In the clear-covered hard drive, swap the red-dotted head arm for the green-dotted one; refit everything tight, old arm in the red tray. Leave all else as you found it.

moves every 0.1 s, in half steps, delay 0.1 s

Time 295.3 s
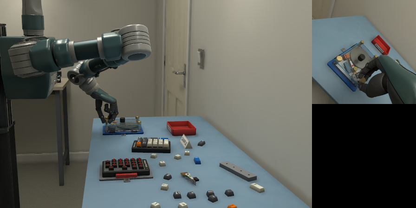C511 R450584585500600500593500537007t513536624i524557625m506558626r490542556l478542551e482505521

R498496502
R500490502
R502470500
R509456494500502500500t502514495m500491495r500501500
R541464472500504500500
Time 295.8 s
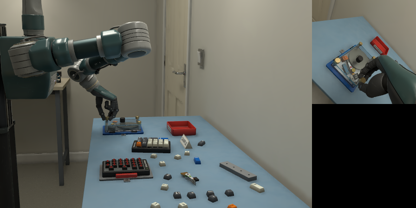C511 R451579584500600500593500537007t513536624i524557625m506558626r490542556l478542551e482503520

R576480449500508500500
R598492435502510500500
R602498432500510500500
R602500434500508500500
R602498436500508500500
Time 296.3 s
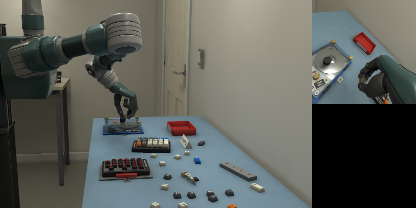C511 R477576567500600500596500530007t514535624i524557625m506558625r490543556l478542551e474498484

R602498434500510500500
R601500429500510498500
R594498422500508498500e451506430
R586498412500508498500
R581498409500510500500
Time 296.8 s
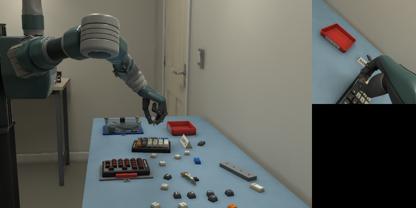C511 R501575549500600500597500522007t514535624i524557625m506558625r490543556l478542551e463500466

R581500407500510500500
R581500407500510498500
R581498407498510498500e469506471
R579498406498508500500e479504481
R581498407500508500500e486506487
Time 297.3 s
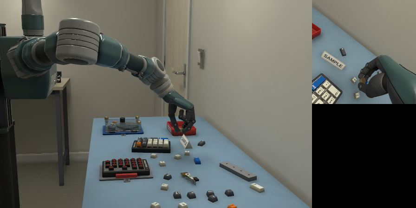C511 R524576522500600500599500514007t514535624i524557625m506558625r490543556l478542551e452503454

R581500405500510498500e493508492
R580500404498510498500e502508500
R580498404498510500500e509508506
R581498407498510500500t502514495i498493497m500491496e519510514
R581498407498510498500e524512519
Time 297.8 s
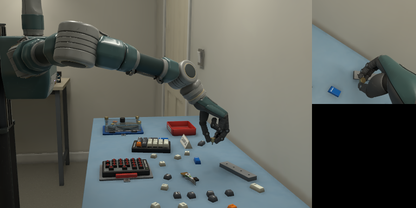C511 R547576496499600500600501505007t514535624i524557625m506558625r490543556l478542551e452505453

R579500408498508498500e530520525
R566518422500508498500e537526530
R549540441500508498500
R525550469
R506546491
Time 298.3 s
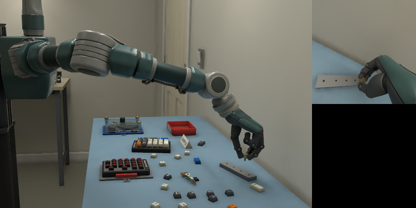C511 R565582475499600501600501498007t514535624i523557625m506558625r490543556l478542551e460510459

R497528503
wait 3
R496498501
hold
hold
R495496503t503515496
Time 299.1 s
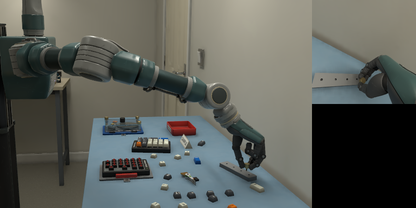C511 R565587475500600501600500498007t514535624i523557625m506558625r490543556l478542551e461514461

hold
hold
hold
R498498502
R500502502
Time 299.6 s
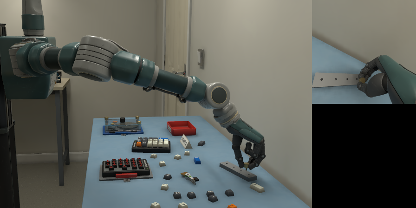C511 R565587475500600501600500498007t516535625i523557625m506557625r490543556l478542551e461514461

R503504505t499515495m500493497
R505506507
R505506507t498511496i499495498m500495498
R505504505498500500500
R503504505
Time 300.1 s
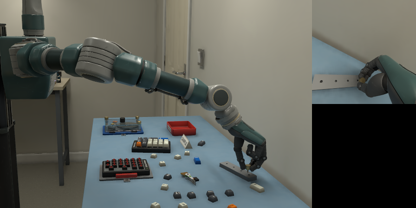C511 R566589475500600501600500497008t516535625i523557625m507557625r490543556l478542551e463515463

R499504504
R498504502
R498504502
R497506503
R497506503t499512496i499494498
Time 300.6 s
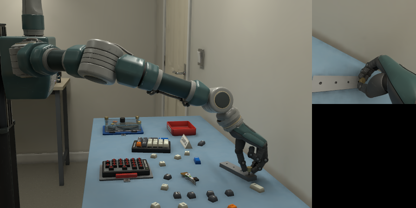C511 R567591476500600500600500498008t516535625i523557625m507558626r490543556l478542551e464516464

R495504503t499513496m499494497
R496504501
R496504501
R497504503m500493497
R497504503
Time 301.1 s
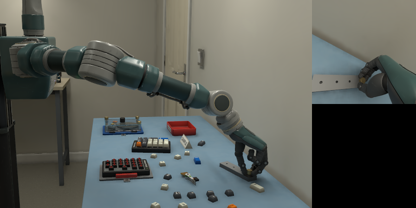C511 R567592476500600500600500498007t515535624i524557625m506558625r490543556l478542551e464517464

R498498502t500514496i499493498
Rt500515495m500492497
hold
R495498503
hold
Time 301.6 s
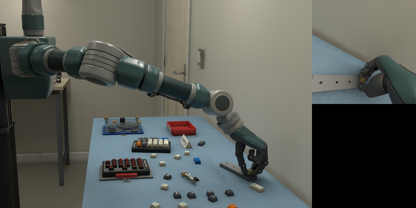C511 R567592476500600500600500498007t515535625i524556625m506558626r490543556l478542551e464517464

hold
Rt500514496
Rt500507498i499497499m500496498
Rt500499500i500501500m500501500
hold
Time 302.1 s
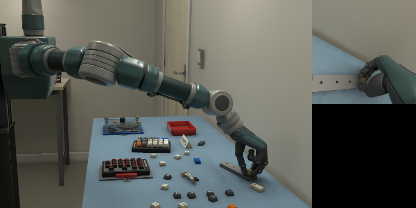C511 R567592476500600500600500498008t515535625i524557625m506558626r490543556l478542551e464517464

Rt500498500i500502500m500502500
Rt500498500i500502500m500502500
Rt500497500i500503500m500504500
Rt500493500i500507500m500508500r500499502l500499501
Rt500493500m500506500r500498506l501498505
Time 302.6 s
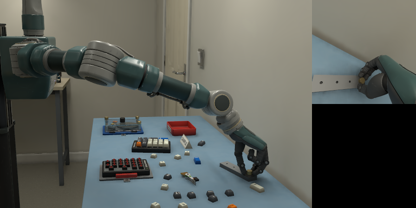C511 R567592476500600500600500498014t515532625i524560625m506562626r490543556l478542551e464517464

Rt500496500r500498504l500498504
Rt501500500i499501500m500501500r500497504l501498506
Rr500498504
R496494501m500500499l501499504
R496478501500512500500t500501500
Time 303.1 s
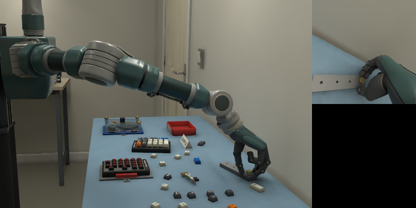C511 R567592476500600500600500498024t515527625i524565625m506566626r490539563l479539558e464517464

R497458503500530500500m500499500r500500502
R491444512500548500500r500501501e501464506
R483440521500562500500r500501501e506464511
R475446533500574500500r500501501e514470521
R454468562500584500500e521494527
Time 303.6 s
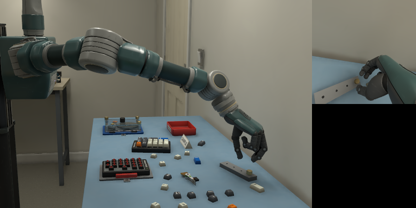C511 R565580478500600500591500459022t515528625i523565625m506566625r490540565l479539559e464509464

R437488587500592500500e532508542
R428498597500598502500
R426500601500600502500
R423500602500600502500e550502592
R423502602500600502500e542506593
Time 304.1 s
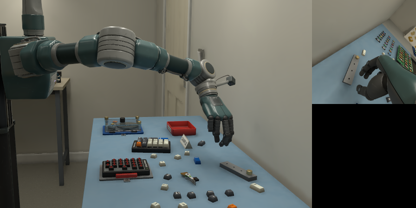C511 R548578501501600500527500404022t515528625i523565625m506566625r490540566l479539559e472507477

R423502602502600502500e536514589
R423502602501600504500e526506587
R421500602501600504500e522502580
R423500604502600502500e514514558
R423500604504602501500e510530531
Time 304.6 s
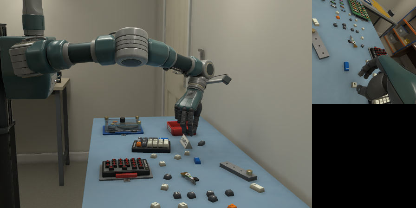C511 R529578528501600499439500420022t515528625i523565625m506566625r490540566l479539559e481508499

R423502602504602501500e506530511
R423502602503600503500e499518496
R421502604503600503500e497512483
R421500604504602501500e493512464
R423498604504602501500e491508457
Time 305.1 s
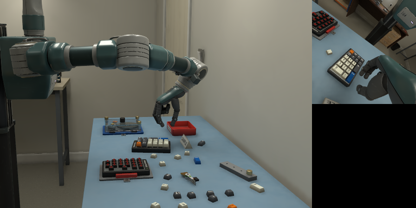C511 R507578557501600498401501510022t515528625i523565625m506566625r490540566l479539559e481512498

R423500604506602501500e487496454
R423500604506600501500e488490461
R424498600504598501500
R431500594504594501500
R446510572506580501500
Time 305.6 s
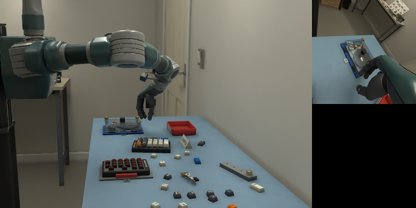C511 R489578581500600497439502579022t515528625i523565625m506566625r490540566l479539559e479509491

R463520547506562501500
R481524524504540501500
R492522510502520498500
R497520503
R500518502502502500500
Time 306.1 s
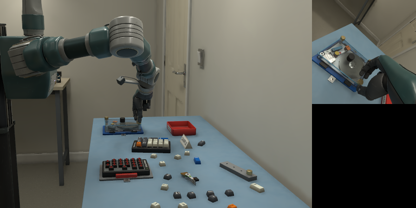C511 R483584589500600499476501597022t515528625i523565625m506566625r490540566l479539559e478501493

hold
R498504502
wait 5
R499500504
hold
hold
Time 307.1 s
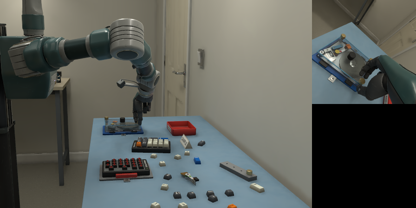C511 R483586589500600500476500597022t515528625i523565625m506566625r490540566l479539559e478502493

Rt500501500m500499500
R498500500498498500500t500506500i500495500m500495500
R498500500498496498500
R498498502500494498500t500506500i500495500m500495500
R498498502500492500500t500505500i500495500m500495500
R500500502500486500500t500501500i500495500m500495500
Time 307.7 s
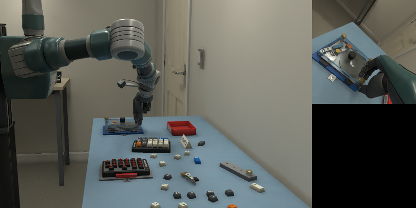C511 R483586589500600500473500596012t515533625i523560625m506560626r490540566l479539559e478503493

R500500502500476500500t500500499i500495500m500497500
R498500502500458500500t500504499i500499500
R498502502498440500500t500512497i499497499m500497498r500500499
R500502502498420500500t501518495i499494497m500494497r500500497l500500498
R500500502498402500500t501518494i498492496m500493496l501500497
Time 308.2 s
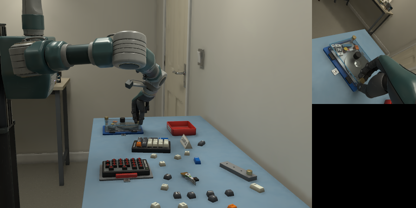C511 R484586589500600500439501579008t516535625i524558626m506558626r490540565l479539559e481513499

R497500503500394500500t500518494i498490496m500491496r500500497
R497500503500392500500r500500497l501501497
R497498503498394500500
R497500503496394499500i498491497r499500497l500500498
R497500503498392500500r499500497l500500498
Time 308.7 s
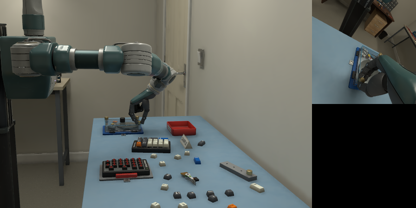C511 R483586590500600501400500503007t516536625i524558625m507558625r491540561l479539555e483518518

R498500502498392500500e490486584
R498498502498394498500r500501497l500501498
R498500502498394498500e490492547
R498500502498392500500e494518527
R498498502498392500500r500501499l500501499e497516514
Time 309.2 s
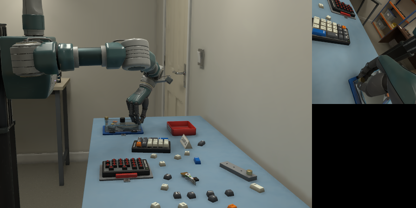C511 R483586590500600501442500418007t516536625i524558626m507558626r490541557l479540552e481515536

R498500502498394498500
R498500502498394498500e498460502
R500498500500394498500t499517494r500501499l500501499e495432497
R500498500500394500500e495426487
R500500500498394500500
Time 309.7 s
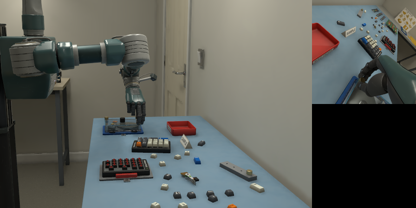C511 R483586590500600500547500412007t516536625i523558625m507558626r490542556l478542551e480505536

R500500500498394500500e504470452
R500498500500394502500
R500500500500394502500
R498500502500394500500e505490409
R498500502502394500500e502508392
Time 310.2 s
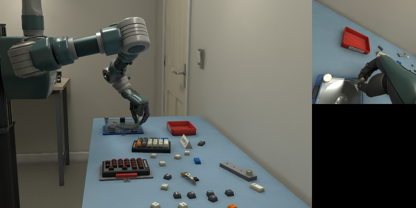C511 R483586590500600499598500481007t515535625i523557625m507557626r490542556l478542551e481499524

R498500502502394500500
R497500503500396500500
R497500503500406500500
R499498504502418500500
R499498504502440500500e486468481
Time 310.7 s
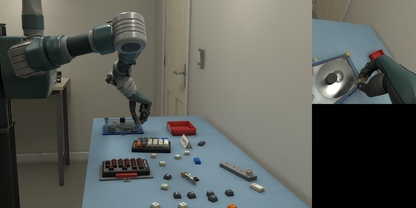C511 R483586589500600499566500575007t515535625i523557625m507558626r490542556l478542551e478495498

R497498505500460500500
R499500506500480500500
hold
Rt501519493i499494498m499493496r499501500
hold
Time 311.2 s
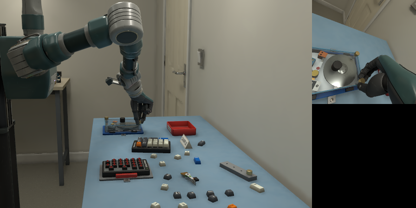C511 R483586590500600500545500589007t515535625i523556625m507557625r490542556l478542551e476491498

Rt501515495i499495498m499494497r500501500
R497498503500502500500t500505499i500498500m500498500r501500500
R499498504500506500500t500499500i500501500m501500500
R500498502500512500500t500498500i500501500m501501500r500499500
R498498500500518500500t500499500i499502500m501502500
R496498499500538500500t500499500i500503500m500503500
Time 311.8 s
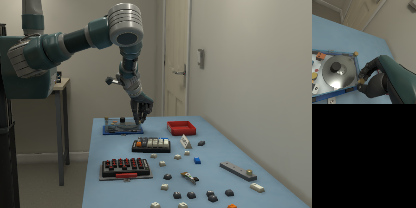C511 R484585590500600500551500586011t515532625i524558625m507559626r490542556l478542551e477493498

R498498502500560500500t500496500i500506500m500506500r500499501l500499501
R498500502500580500500t500496499i500507499m499507499r500499502l501497503e516526542
R500500502498596500500t500497499i500505500m499504500r500499506l500499504
R500498502498604498500t500499499i500502500l501498504
R498500502498604498500l500499505
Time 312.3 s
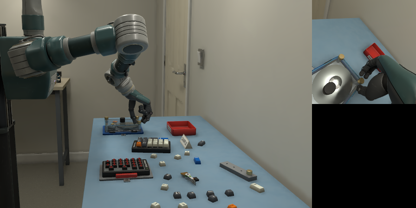C511 R484585590499600500593501536022t515528624i523565625m506566625r490541560l478540554e480499505

R498500502498604498500t500501500r500500502
R498500502498604500500r500500502l500500503
R498500502500604500500l501500502
R498500502500604500500r500500502e496528567
R498500502498604500500r500500502e490502565
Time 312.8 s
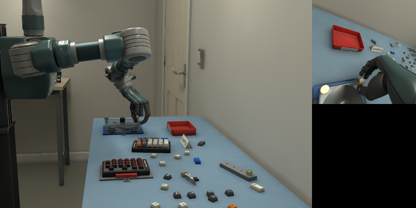C511 R483585589500600501576500435021t515529624i523565625m506565626r490541564l479539559e482508530

R499500504498604500500
R499498504500604498500e498542530
R500500500500602498500
R500500498500602500500
R498500500500602500500
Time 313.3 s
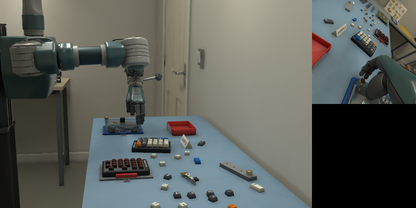C511 R484585590500600500499500400021t515529624i523565625m506565626r490541565l479539559e481514538

R498500500500604498500
R498500500502604498500
R498500500502604498500
R498500500500602498500
R498500500500602500500
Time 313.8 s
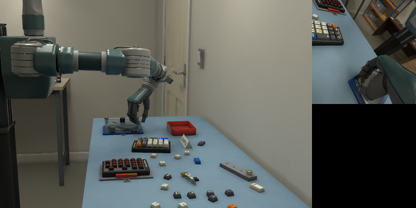C511 R483585590500600500417500444021t515529624i523565625m506565626r490541565l479539559e482522532

R498500500502604500500
R498498498502604498500
R497500497500602498500
R496500499500602498500
R496500501502604498500
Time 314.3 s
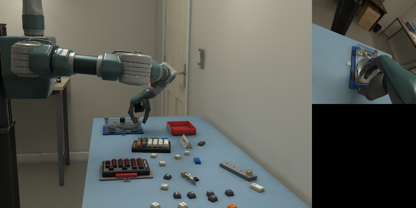C511 R484585589500600499407500537021t515529624i523565625m506565626r490541565l479539559e483525510

R496500501502604498500
R496500501502600498500
R496502501502582498500
R496500501502560500500
R495500503502532500500
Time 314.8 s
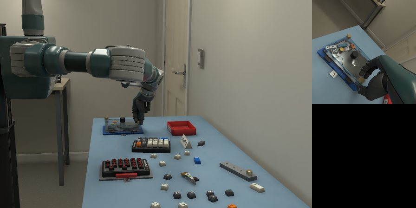C511 R484585589500600500467500595021t515529624i523565625m506565626r490541565l479539559e479519490

Re500388531
Re501376545
hold
hold
hold
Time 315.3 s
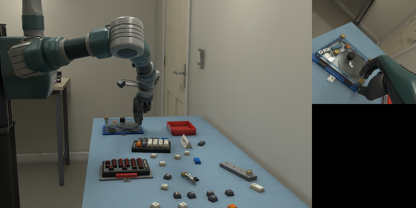C511 R483586590500600500476500597021t515529624i523565625m506565626r490541565l479539559e478501494

hold
hold
Rt500505500i500496500m500494500
R498500502498498500500
R498500502498494500500i500496500m500494500
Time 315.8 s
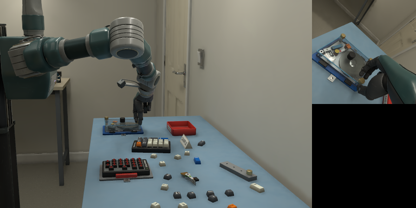C511 R484586589500600500475500597014t515532624i523562625m506561626r490541565l479539559e478501494

R498500502500490500500t500504500i500495500m500494499
R498500502500486500500t500499500m500494499
R500500502500478500500i500495500m500499499
R498500502500458500500t500502499i500499500m500498499
R500500500498438500500t501509498i500498499m500497498
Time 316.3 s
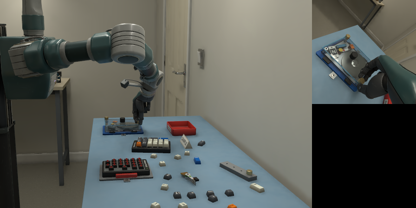C511 R483586589500600500456500590011t515532624i524558626m506558625r490541565l479539559e479508494

R500500500498418500500t501513497i499495498m500494498r500500497l500500498
R500500502500402500500t500510497l501500497
R498500502500396500500i498493498
R498500502498394500500t499509497i498493497m500493497r499500497l501501497
R500500502498392500500t499511496i498493497
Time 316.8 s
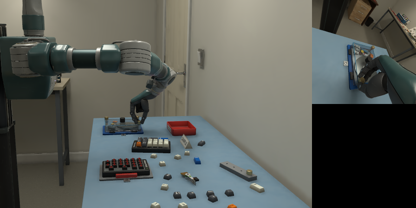C511 R484586589500600500406500533007t516535624i524558626m506557626r491541562l480539557e483516508

R500500502498392500500t500513496i499492497m500492496r500500497l500500498
R500500500498394498500r500501497l500500498
R500498500498394498500t499512496l500500498
R500498500498394500500r500501497l500501498e488480565
R500500500498394500500
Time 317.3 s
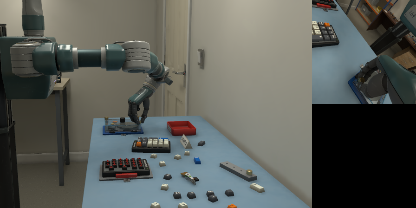C511 R483586590500600501421500438007t516536624i524558625m507557625r490541558l479539553e482517531

R500500500498394498500e495514525
R500498498498394498500r499501499l500501499e500524510
R500498498498394498500
R500500500498394498500e498460500
R500498500500394500500t501513496i498495498r500501499l500501499e495430497
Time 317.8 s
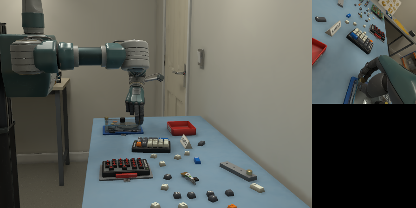C511 R483586590500600500508500400007t515535624i524557625m507557625r490542556l478541551e481516537

R500498500500392500500e495426485
R500500500500392500500
R500500500500394500500e502464451
R500498500500394500500
R500498500500394500500
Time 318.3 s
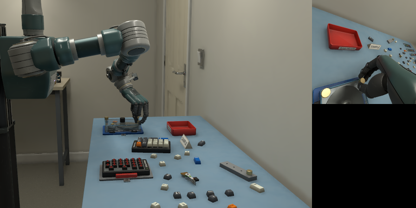C511 R483586590500600500592500462007t515534624i523557625m506556625r490543556l478542551e481500528

R498500500500394502500e503488407
R498500500502394502500e503510390
R498500500502394500500
R498500502502394500500
R498500502502404500500
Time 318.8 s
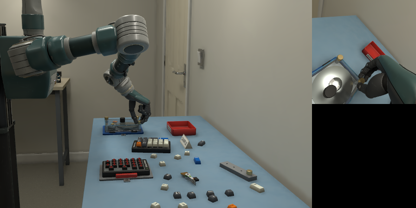C511 R484586590500600499583500556007t516534624i523557625m506556625r490543556l478542551e480498503

R498498502502416500500t499515495i499496499m499494497
R498498502502438502500e484466478
R498498502502460502500
R498498502502480500500
hold
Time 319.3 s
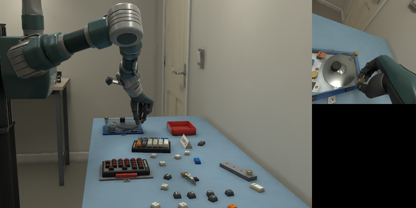C511 R484586589501600499545500589007t516534624i523557625m506556625r490543556l478542551e476491498

hold
R497498503502504502500t499511497i500496499m500495498
R498498502502506502500t500504499i500499499m500498499
R498498502500512502500t500499500i500501500m500501500
R498498502500518500500t500499500i499502500m500501500
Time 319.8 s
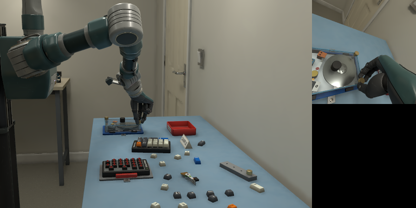C511 R484585589500600500548500588009t516534625i524558625m506557625r490543556l478542551e477492497

R498498502500538500500t500498500i499502500m500502500
R498498502500560500500t500498500i500503500m500503500e512526519
R496498501500580500500t500495500i500505500m500506500r500499501l500499501
R497500503500596500500t499497500m500506500r500499502
R498500502500602500500r500498506l501498505e515518585
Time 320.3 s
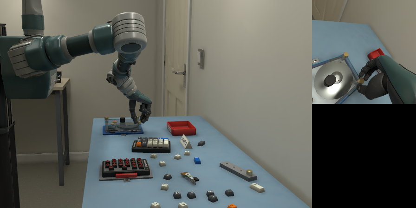C511 R484585590500600500590500544019t516529625i523563625m506563625r490542557l478541551e480499505

R498500502498604498500m501502500r500499504l501499504
R498500502498604498500r500497505l501499506
R498500502498604500500r500498504
R500500500498604500500l501499504
R498502502500604500500r500500502l500500502e496528567
